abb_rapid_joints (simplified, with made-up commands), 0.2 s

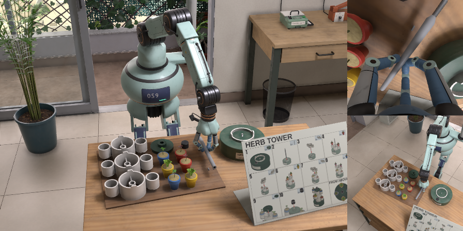R joints -15 51 77 -3 44 -78, 565 154 62, 0 0 -100, -9 100 0, 8, tips 0 -20 145, 4 5 142, -7 5 142. Torso joints 284. Base. Camera 2030 -200 1142, -85 12 -52, 16 99 -2
MoveAbsJ [-14.7,51.2,77.3,-2.8,44.2,-78.4], v10, fine, tool0;
g_MoveTo 7.8;
Set_thumb [0.0,-20.3,145.1];
Set_index [4.2,5.4,142.5];
Set_middle [-6.8,5.2,142.0];
Set_torso [283.6];
Set_base [0.0,0.0,0.0];

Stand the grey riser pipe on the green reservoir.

MoveAbsJ [-14.7,51.0,77.3,-2.8,44.6,-78.5], v20, fine, tool0;
g_MoveTo 4.0;
Set_thumb [0.0,0.7,134.0];
Set_index [-14.4,-8.4,126.7];
Set_middle [11.0,-6.4,128.2];
Set_base [0.1,-0.2,0.0];
